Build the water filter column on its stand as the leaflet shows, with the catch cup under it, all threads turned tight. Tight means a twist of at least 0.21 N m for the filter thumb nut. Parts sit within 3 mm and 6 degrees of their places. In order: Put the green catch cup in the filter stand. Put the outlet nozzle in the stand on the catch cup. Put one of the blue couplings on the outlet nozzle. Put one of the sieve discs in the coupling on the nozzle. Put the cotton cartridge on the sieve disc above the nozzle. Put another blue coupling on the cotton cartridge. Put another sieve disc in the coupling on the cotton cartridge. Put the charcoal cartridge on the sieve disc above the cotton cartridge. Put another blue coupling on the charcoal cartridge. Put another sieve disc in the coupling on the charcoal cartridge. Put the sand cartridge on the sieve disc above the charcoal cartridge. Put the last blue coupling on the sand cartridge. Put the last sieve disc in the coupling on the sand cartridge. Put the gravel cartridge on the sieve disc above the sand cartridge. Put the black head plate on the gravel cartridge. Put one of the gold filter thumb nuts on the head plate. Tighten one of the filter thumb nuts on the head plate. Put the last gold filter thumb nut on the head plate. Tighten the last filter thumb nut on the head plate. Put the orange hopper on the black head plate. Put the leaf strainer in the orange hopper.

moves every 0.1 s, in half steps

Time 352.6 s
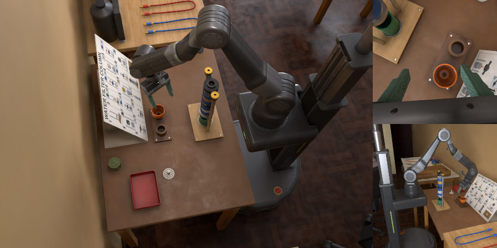C564 R482835441528591469425501434080e523711437

R472542493
R483526497498500501500
R492512497
hold
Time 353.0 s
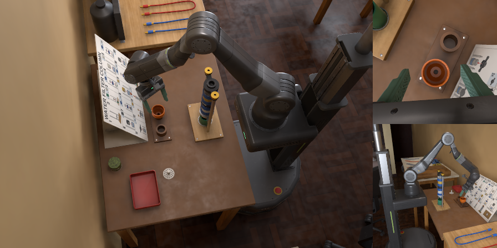C564 R477842440528590468425500434080e517717438

hold
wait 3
R504498498
hold
hold
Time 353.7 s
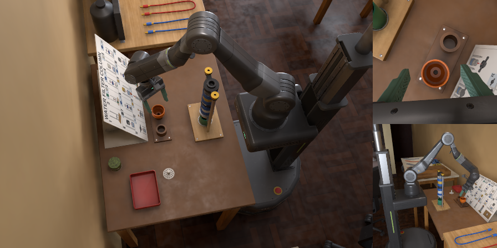C564 R477842440528591468425500434080e517717437

hold
R503510501
R503524501502500499500
R502540499
R502550499
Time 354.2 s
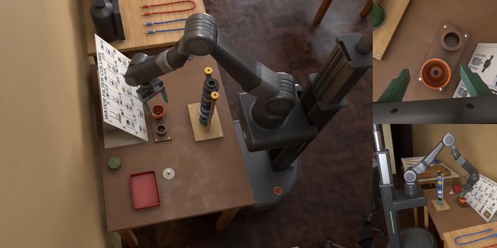C564 R477847440528591468425500434080e514720438

R502550499
R502542499
R502530499
R503520501
